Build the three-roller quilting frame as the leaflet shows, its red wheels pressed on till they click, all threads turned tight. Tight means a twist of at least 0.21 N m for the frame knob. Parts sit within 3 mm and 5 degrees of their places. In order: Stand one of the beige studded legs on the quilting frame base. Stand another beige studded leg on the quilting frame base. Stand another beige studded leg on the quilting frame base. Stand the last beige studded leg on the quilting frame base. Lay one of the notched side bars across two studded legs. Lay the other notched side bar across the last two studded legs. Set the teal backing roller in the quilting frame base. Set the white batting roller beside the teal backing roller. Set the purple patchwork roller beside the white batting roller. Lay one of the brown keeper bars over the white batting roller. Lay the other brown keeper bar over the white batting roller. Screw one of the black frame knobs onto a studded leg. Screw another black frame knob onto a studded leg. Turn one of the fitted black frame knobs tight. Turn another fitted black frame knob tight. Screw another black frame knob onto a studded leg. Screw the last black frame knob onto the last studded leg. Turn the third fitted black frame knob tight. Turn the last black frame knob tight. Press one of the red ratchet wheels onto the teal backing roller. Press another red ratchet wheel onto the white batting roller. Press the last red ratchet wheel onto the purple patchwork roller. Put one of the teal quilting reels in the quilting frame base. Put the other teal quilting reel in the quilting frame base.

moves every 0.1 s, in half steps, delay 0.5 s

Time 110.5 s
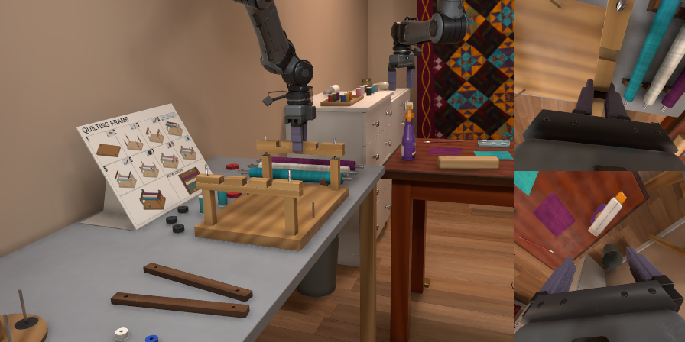C515 R639561745500600500418500443094e648505655 L525583600499600500543500590024e499474536

hold
L500500500500500500500
hold
hold
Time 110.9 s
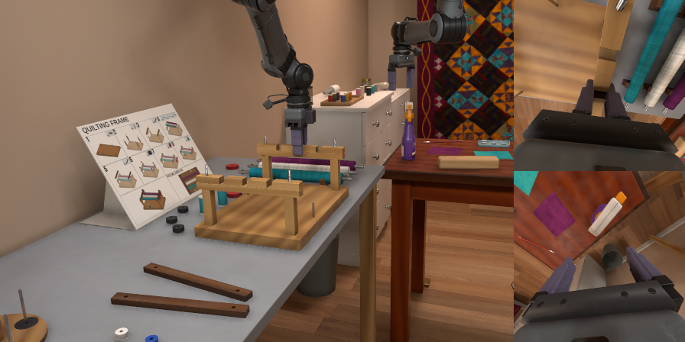C515 R639561745500600500418500443094e648505655 L525586600500600500543500590024e499476537

hold
L500500500500500500520
hold
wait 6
L500476500500500500508
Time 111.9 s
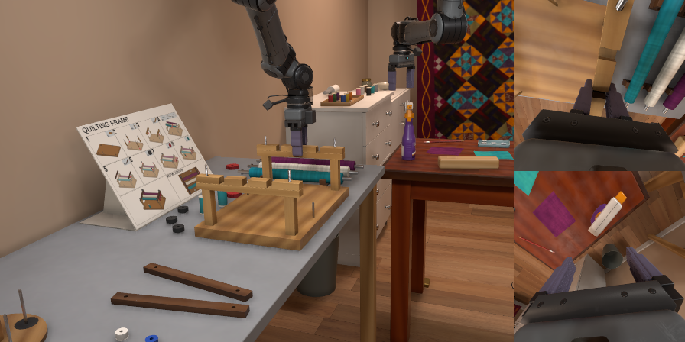C515 R639561745500600500418500443094e648505655 L525586600500600500543500590035e499476537

L500452504
L496442522
L497444547
L493464577
L490494596
L490530591
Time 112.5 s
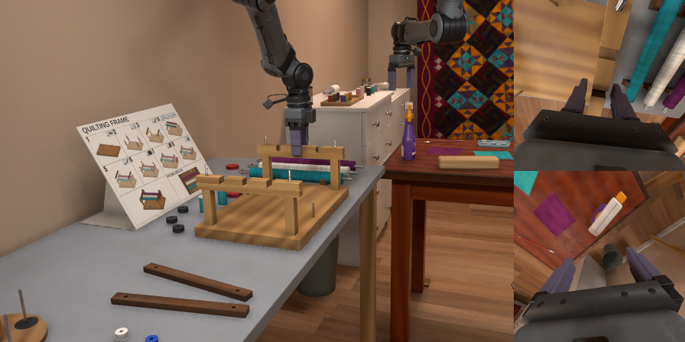C515 R639561745500600500418500443094e648505655 L526584600500600500543500590044e499475536

L494560575
L496582558
L495590547
L496584536
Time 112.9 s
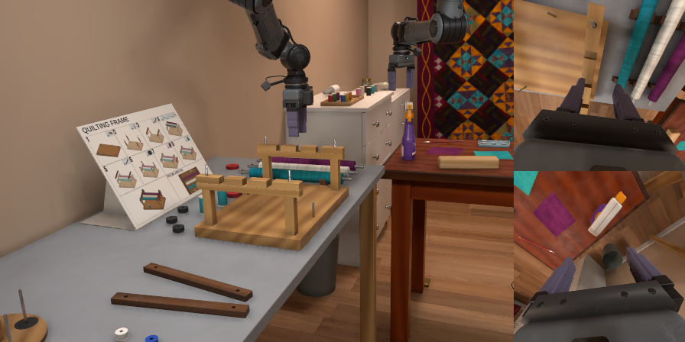C515 R638561745500600500418500443094e648505655 L525573610500600500543500590052e498478541

L496570527
L497552519
L499534511
L500516504
